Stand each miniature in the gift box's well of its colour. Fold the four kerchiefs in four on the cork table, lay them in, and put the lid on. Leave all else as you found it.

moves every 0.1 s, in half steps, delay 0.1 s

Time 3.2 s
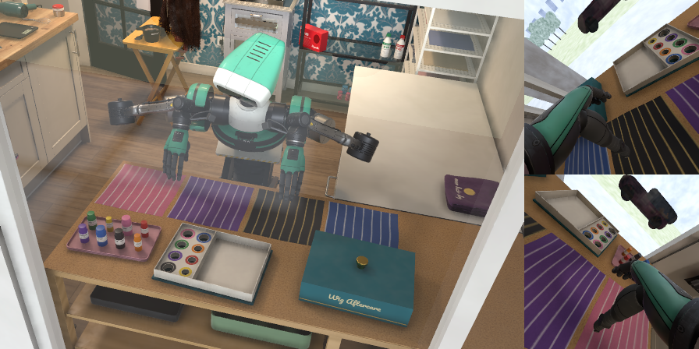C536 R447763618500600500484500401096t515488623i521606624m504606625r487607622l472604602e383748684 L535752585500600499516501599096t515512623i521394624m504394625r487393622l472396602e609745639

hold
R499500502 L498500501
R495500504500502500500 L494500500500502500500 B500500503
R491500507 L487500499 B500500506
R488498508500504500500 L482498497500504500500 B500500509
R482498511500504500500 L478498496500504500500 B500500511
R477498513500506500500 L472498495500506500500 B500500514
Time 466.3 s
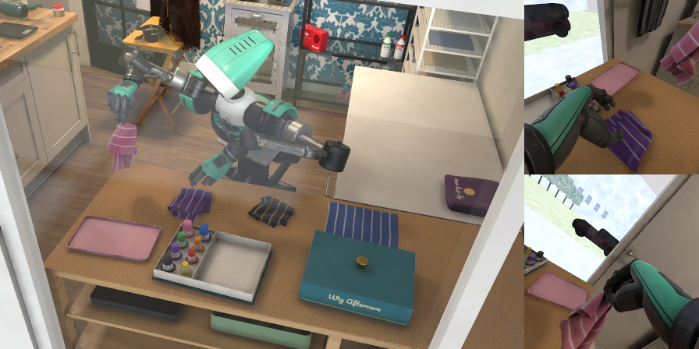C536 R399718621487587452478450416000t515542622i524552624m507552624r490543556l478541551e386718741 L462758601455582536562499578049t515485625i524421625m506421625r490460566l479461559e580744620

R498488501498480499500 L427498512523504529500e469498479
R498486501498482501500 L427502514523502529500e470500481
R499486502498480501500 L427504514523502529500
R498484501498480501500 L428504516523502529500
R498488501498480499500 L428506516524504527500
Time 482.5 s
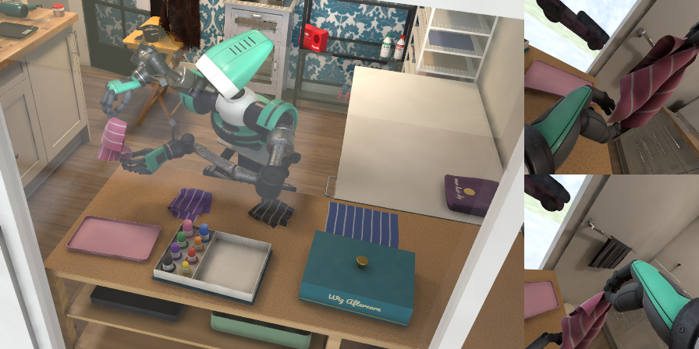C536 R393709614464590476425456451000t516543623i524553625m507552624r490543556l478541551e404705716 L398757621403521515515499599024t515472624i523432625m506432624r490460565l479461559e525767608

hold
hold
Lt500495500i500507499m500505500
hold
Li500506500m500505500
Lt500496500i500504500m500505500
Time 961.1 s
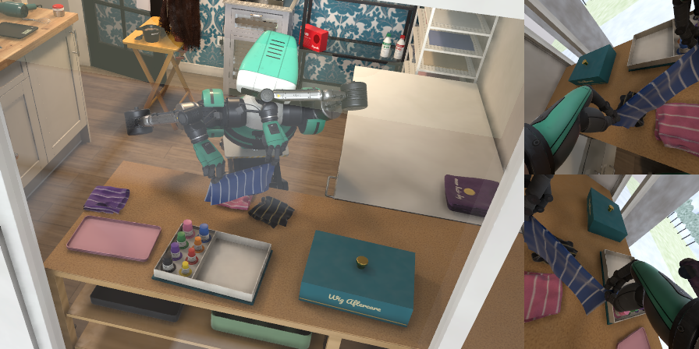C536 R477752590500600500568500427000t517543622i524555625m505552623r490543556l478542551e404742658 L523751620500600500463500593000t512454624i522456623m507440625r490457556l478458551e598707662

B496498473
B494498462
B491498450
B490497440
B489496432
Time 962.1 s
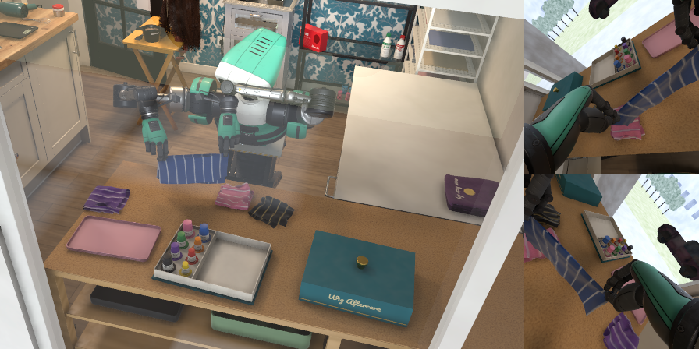C536 R426752622500600500537500407000t517543622i524555625m505551623r490543556l478542551e382742711 L479752633500600500499500600000t512454624i522456623m507440625r490457556l478458551e564707646

B486496416
B487496421
B488496426
B489496434
B490496442
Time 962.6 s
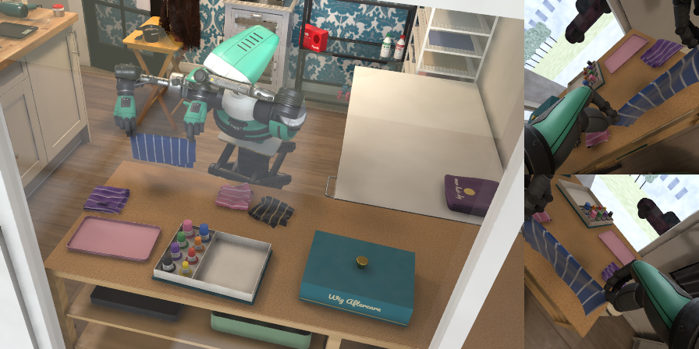C536 R396752658500600500510500400000t517543622i524555625m505551623r490543556l478542551e378742756 L450751654500600500527500596000t512454624i522456623m507440625r490457556l478458551e535707642

B492497453
B494498464
B496499476
B498499487
hold
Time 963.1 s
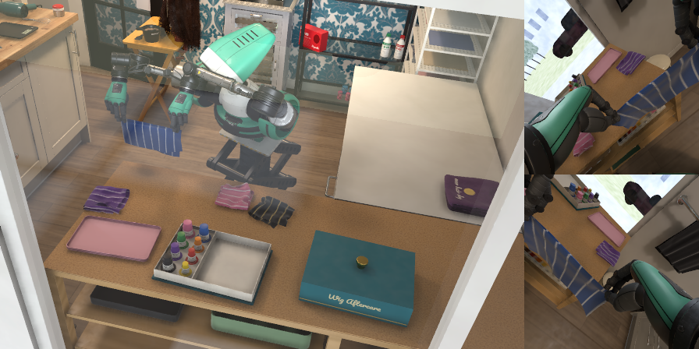C536 R384752681500600499495499400000t517543622i524555625m505551623r490543556l478542551e382742780 L437751669500600500541500591000t512454624i522456623m507440625r490457556l478458551e519707644

hold
hold
hold
hold
hold
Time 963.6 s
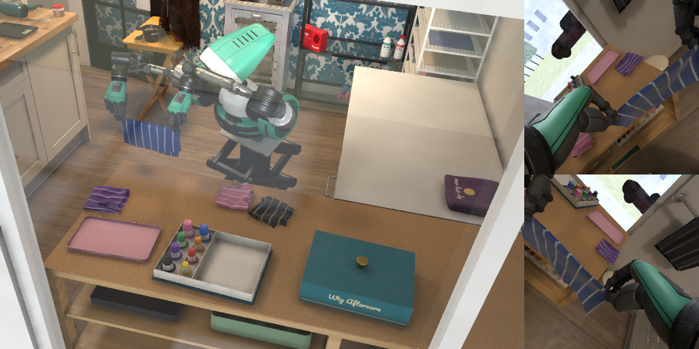C536 R384752682500600500494500400000t517543622i524555625m505551623r490543556l478542551e382742781 L436751669500600500542500591000t512454624i522456623m507440625r490457556l478458551e518707644

hold
hold
hold
hold
hold
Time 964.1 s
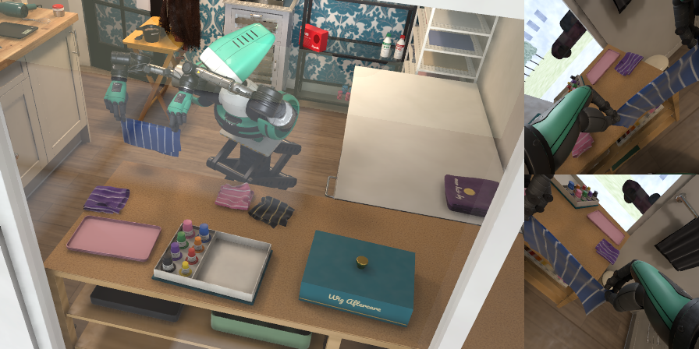C536 R384752682500600500494500400000t517543622i524555625m505551623r490543556l478542551e382742781 L436751669500600500542500591000t512454624i522456623m507440625r490457556l478458551e518707644

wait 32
R501498502 L501500502
hold
L501498502
R501498502
hold
R501504502502500499500 L501504502
R500528500504500499500 L500528500502498499500
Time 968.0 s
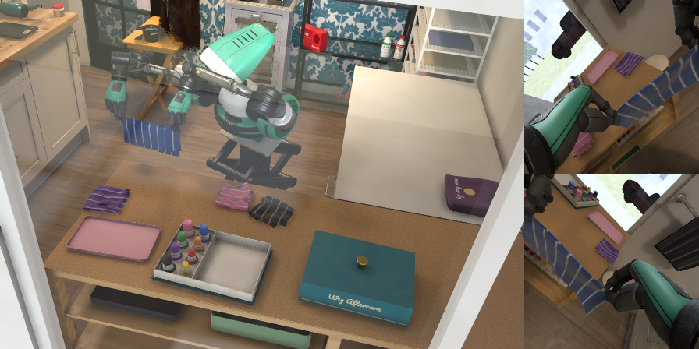C536 R384752682500600500494500400000t517543622i524555625m505551623r490543556l478542551e382742782 L436751669500600500542500591000t512454624i522456623m507440625r490457556l478458551e518707644

R500556500506500498500 L500558500506498498500
R499590498506500498500 L501590498508500498500
R499606498506500498500 L501606498506500500500e490536478
R499606498506500498500 L501606498506500498500e490534480
R499588498506500498500 L501590498506500498500e487532485
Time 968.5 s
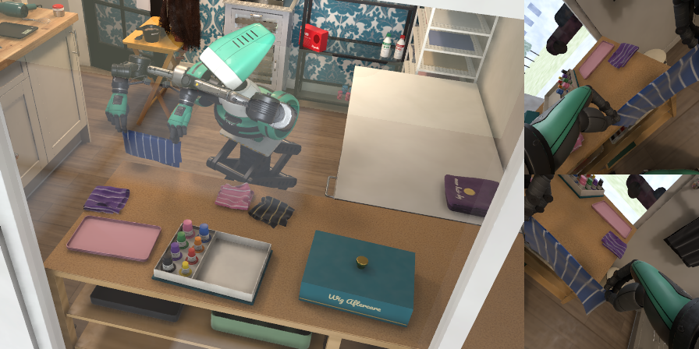C536 R383768682501600504494504400000t517543622i524555625m505551623r490543556l478542551e382747784 L436767669501600504541496591000t512454624i522456623m507440625r490457556l478458551e516713640

R501564496506500498500 L500564494506500498500e494528485
R497540490506500500500 L499540490506500500500e503520487
R498522484506500500500 L498522484506500500500
R497516480506500498500 L497518480506500498500
R496510487 L498510484
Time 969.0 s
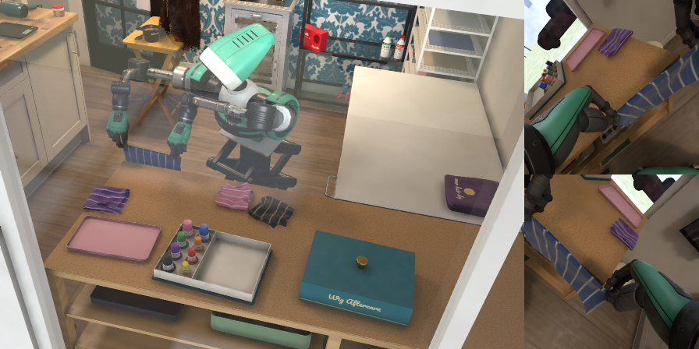C536 R383783680502600510494510401000t517543622i524555625m505551623r490543556l478542551e381750783 L436783667502600509541491591000t512454624i522456623m507440625r490457556l478458551e515719637

hold
hold
R501498502
hold
hold
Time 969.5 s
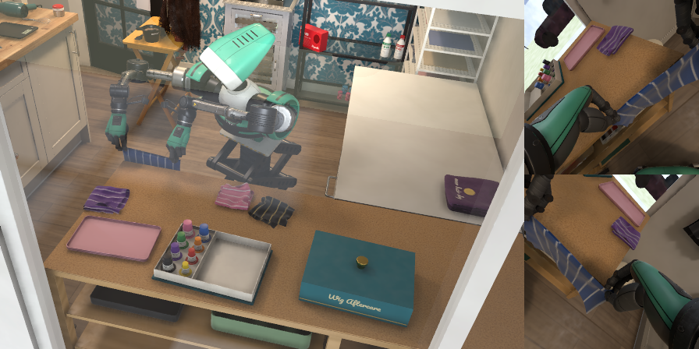C536 R383784678503599511494511401000t517543622i524555625m505551623r490543556l478542551e381750780 L435784665503599510541489590000t512454624i522456623m507440625r490457556l478458551e516720636

hold
R498498501
hold
hold
hold
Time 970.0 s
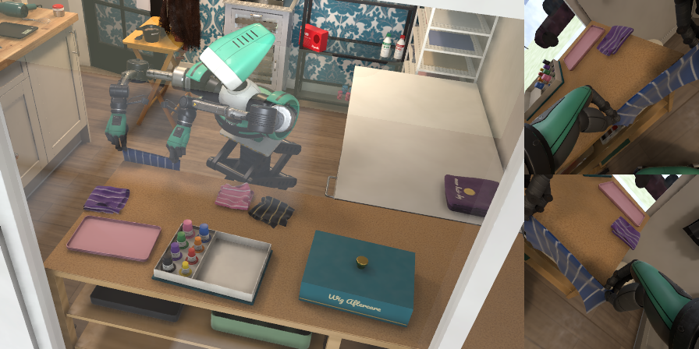C536 R382784678503599511494511401000t517543622i524555625m505551623r490543556l478542551e381750780 L435784665503599510541489590000t512454624i522456623m507440625r490457556l478458551e516720636

hold
R497504490502500499500 L497504490502500499500
R494508479504500499500 L496508478506500498500
R491512469506500500500 L493512469
R493510467506500500500 L493512467504500501500
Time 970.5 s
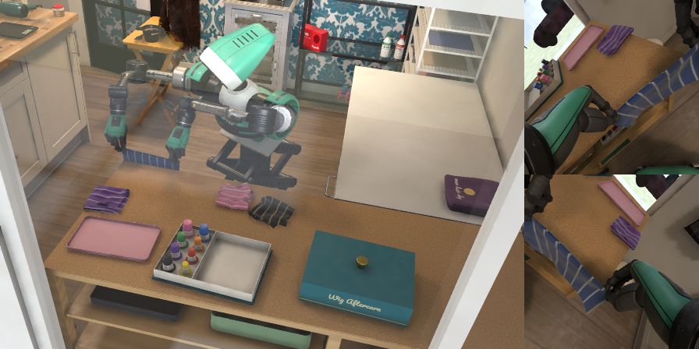C536 R382785677503599512494512401000t517543622i524555625m505551623r490543556l478542551e380750778 L435785664503599512541488590000t512454624i522456623m507440625r490457556l478458551e516721635

R492508465 L492510465504500499500
R491506461502500499500e497494459 L493506460
R488506458502500499500 L492506455502498499500
R487506454 L491506453502500501500
R489508451502500499500 L490508449e509510493
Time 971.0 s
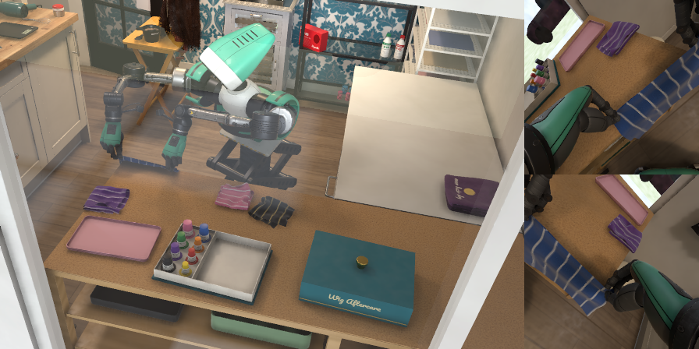C536 R380787667504599516494516401000t517543622i524555625m505551623r490543556l478542551e379749767 L433787654504599515541484590000t512454624i522456623m507440625r490457556l478458551e519725633

R487508447 L489508445502500499500e510508493
R486508442 L488508441e503510495
R483508440 L487506439e504510493
R484508444 L488508443
R486504450 L490504449
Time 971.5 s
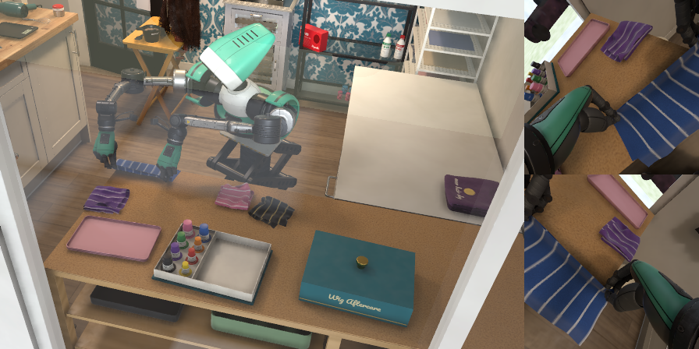C536 R377790654505598517494518402000t517543622i524555625m505551623r490543556l478542551e380750753 L429789641505598517541482590000t512454624i522456623m507440625r490457556l478458551e520728631

R491504459 L492504457
R490502463 L493502460
R490502463 L492504463
R490504465 L492504465
R494502479 L496502476
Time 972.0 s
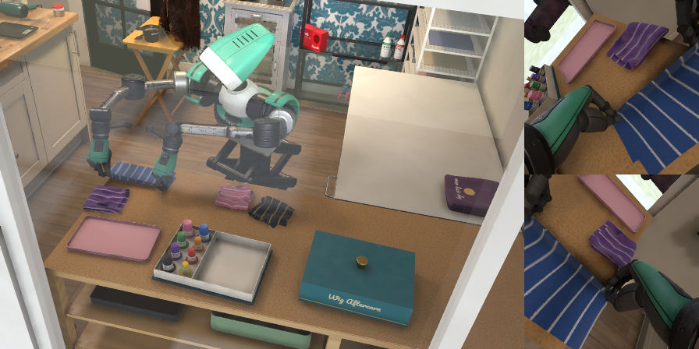C536 R374791642505598517494517402000t517543622i524555625m505551623r490543556l478542551e383750741 L427790630505598517541483590000t512453624i522456623m507440625r490457556l478458551e520730630

hold
R498498501
hold
hold
hold
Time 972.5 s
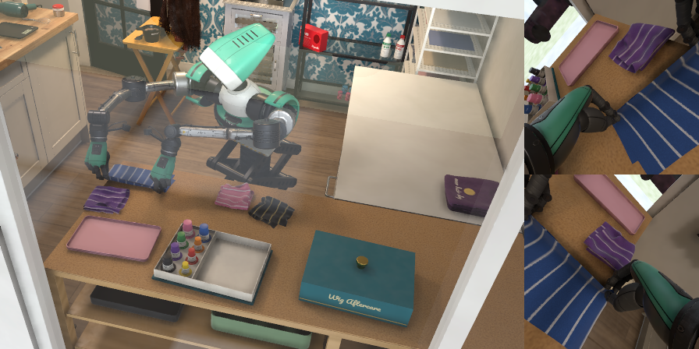C536 R373791639504598517494517402000t517543622i524555625m505551623r490543556l478542551e385750738 L426791627504598517541483590000t512453624i522456623m507440625r490457556l478458551e520731630

R496498499 L499500498
R493498498 L495500495
R491500496 L492500494
R491502496 L493500496
R491500496 L495500495
R493500496 L495500495
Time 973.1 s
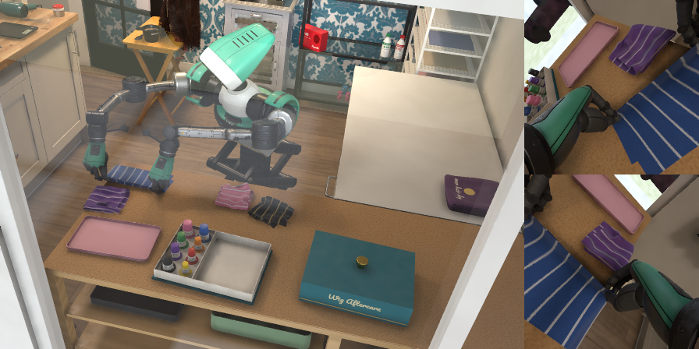C536 R372791639504598517494517402000t517543622i524555625m505551623r490543556l478542551e385750736 L424791626504598517541483590000t512453624i522456623m507440625r490457556l478458551e519732630

hold
hold
R499498502
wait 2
R498500499t500511495i498492497m500496498 L499500498t505484494i499502499m499509496
R499500496t499501499i499500499m501504500r500500503l500499501 L499500496t504498498i502493501m499503498r500501502l501502502
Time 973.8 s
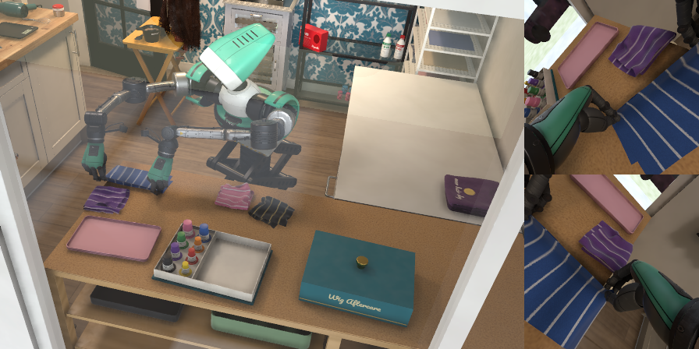C536 R371791638504598517494517402000t517543622i524555625m505551623r490543556l478542551e386750735 L424791625504598517541483590000t512453624i522456623m507440625r490457556l478458551e518732630

R498500494t499489502i500508500m501512502r501497505l501498504 L498500494t503514500i502482502m500496499r500502507l501502506
R498500494t498484502i500511500m501514502r500498505l501498505 L498500492t504516501i502479502m500494500r500502509l500501505
R500500494t499484502i501510500m500511501 L498500494t504520501i501482501m500493501r500501506l500501503
R502500493t499492500i500505500r500500502 L496500495t501511501i500491500m500496501r500501503l500500502
R502500491t500498500r500500502l500500502 L496498495t500504500m500499500r500500502
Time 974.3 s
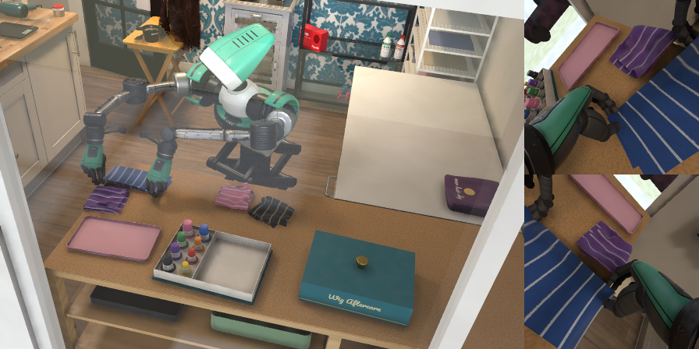C536 R370792636504598517494517402023t515527624i524566625m506566625r490541562l479540556e386750734 L423791623505598517541483590021t516471624i524436626m506434625r490460565l479461557e517732630

R500500492r500500502 L496498495r500500501l500500502e497494503
Rr500500502l500500502 L499500496l500500502
Rm500499500r500500502
Rr500500502
hold
Rl501499501
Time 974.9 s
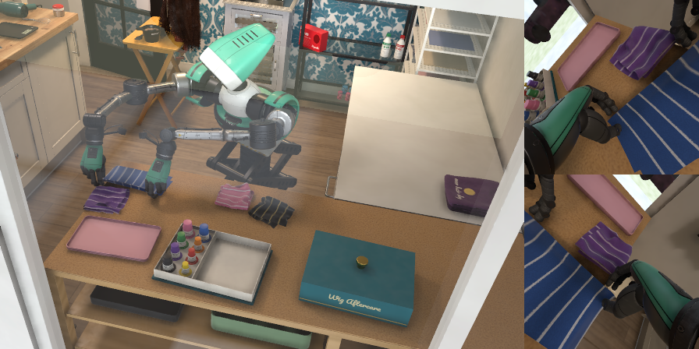C536 R370792635504598517494517402024t515527624i523566625m506566625r490540566l478540559e387750732 L422792622504598517541483590024t515473624i524434625m506434625r490460566l478461559e517732630

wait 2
R500494500 L501496502
R500490500 L501492502
R502486499 L500490500
R502486501 L500490500
R501482502e501484502 L500488500
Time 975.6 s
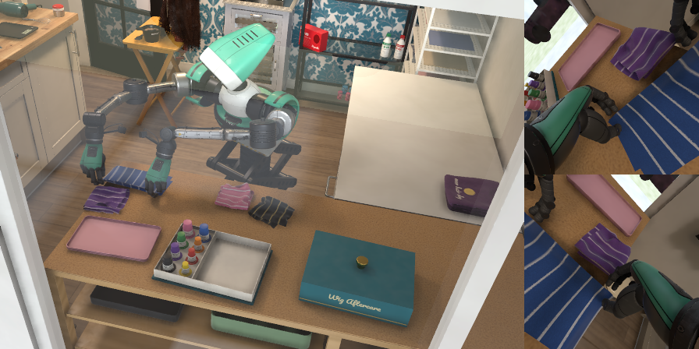C536 R370790635504599517494517402024t515527624i523566625m506566625r490540566l479539560e387750732 L422790622505598517541483590024t515473624i524434625m506434625r490460566l478461559e517732631

R501480502 L501484502
R500476500 L502480501
R500478500 L502480499
R500478500 L502480499
R500480500 L502480499
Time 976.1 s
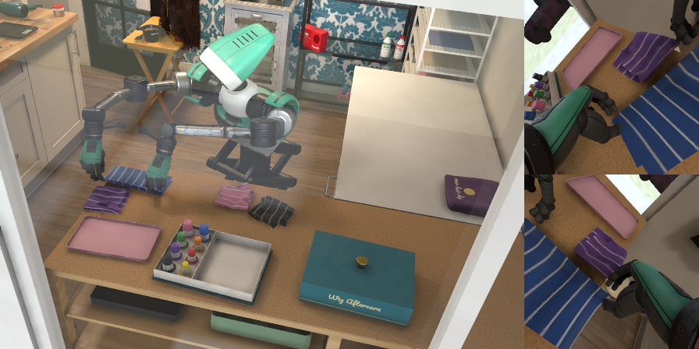C536 R370785635504598517494517402024t515527624i523566625m506566625r490540566l479539560e388747732 L423786622504598517541483590024t515473624i524434625m506434625r490460566l478461559e517730631

R500480500 L502478501
R500482500 L502478499
R501488502 L500484500
L500494500
hold
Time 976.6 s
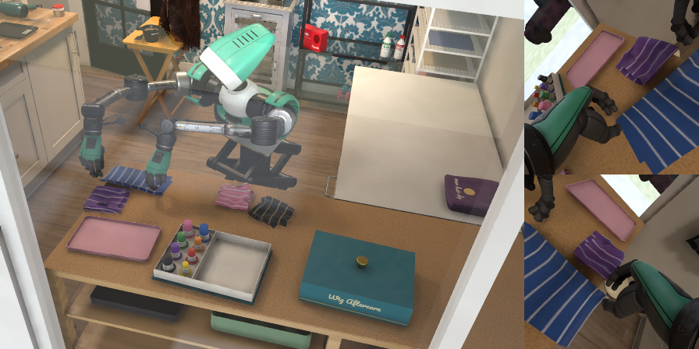C536 R370782635504598517494517402024t515527624i523566625m506566625r490540566l479539560e388745731 L423782622504598517541483590024t515473624i524434625m506434625r490460566l478461559e518729631

hold
R500492500t500494500i500506500m500507500 L502490499
R500486500t500488500i500512500m500512500 L502480501
R500482500502510499500t500484500i500516500m500517500 L504474501499502502500
R501482502504520499500t500484500i500516500m500516500 L509474502
R497484505506530498500t500489500 L519472501496504501500e519482501
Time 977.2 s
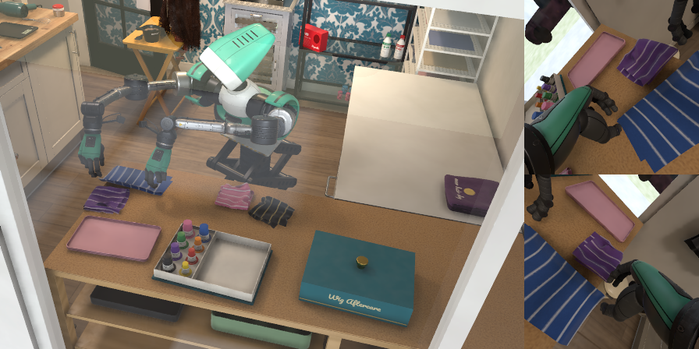C536 R370780635505598517492517402046t515516624i523578625m506578625r490540566l479539560e388744731 L423779622504599517541483590024t515473624i524434625m506434625r490460566l478461559e518728631

R494484508508536498500 L530468502496504499500
R491482511508538498500 L540466501496506499500
R490482515510538497500 L550466501498506501500
R490484515508538498500 L556464501496506501500
R488484518508540498500 L563462501496506501500
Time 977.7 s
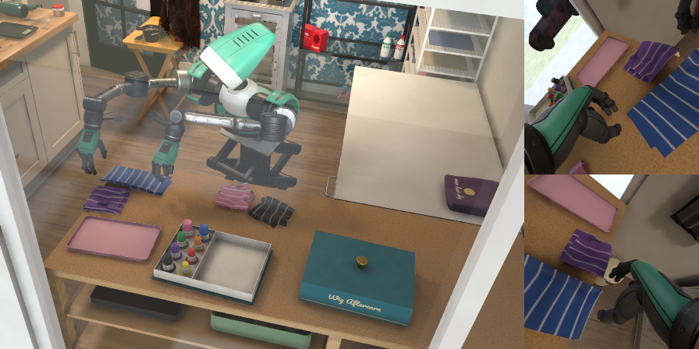C536 R369775637513597520464524410068t515505624i523588625m506588625r490540566l479539560e389740730 L431772622504599513545486588024t515473624i524434625m506434625r490460566l478461559e527724631

R489484520508540498500 L567462502496506499500
R489486520508538498500 L568464500498504499500e569492502
R491490519510538497500e504484499 L568468498498504499500e565494503
R491492519510538497500 L567470496498506499500e566500505
R494490516508538498500 L563470497496506499500
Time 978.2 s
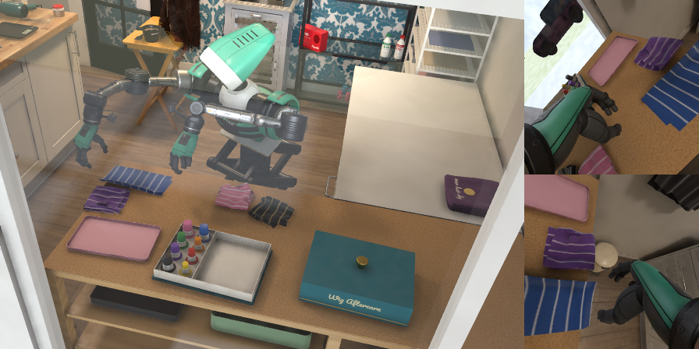C536 R366772642522595521437530429068t515505624i523588625m506588625r490540566l479539560e390738731 L448763622504599509549490587024t515473624i524434625m506434625r490460566l478461559e543723630

R498496515507538496500 L559474496496504501500
R498500515506538492500 L555478495496504501500
R498502515504538491500 L554478491
R500504515503538489500 L554480491498502501500
R502504514503538489500 L552480492496502501500
